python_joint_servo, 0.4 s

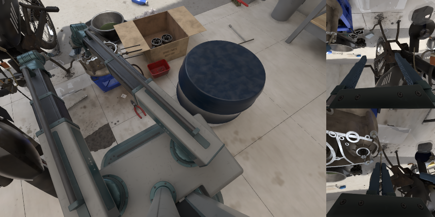R joints -13 168 174 17 -55 -1, 895 80 351, 51 36 -78, -22 93 28, 4. L joints 5 111 128 0 -36 0, 878 248 396, 80 7 -59, -9 100 0, 80. Torso joints 49. Camera 15 -31 978, 38 -22 -90, -51 -86 0
right.servo_j([-0.225, 0.168, 0.174, 0.290, -0.954, -0.012])
right.gripper.move(0.004)
left.servo_j([0.095, 0.111, 0.128, 0.006, -0.631, -0.006])
left.gripper.move(0.080)
torso.move(0.049)

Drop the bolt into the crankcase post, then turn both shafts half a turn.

right.servo_j([-0.222, 0.170, 0.175, 0.288, -0.966, -0.014])
right.gripper.move(0.000)
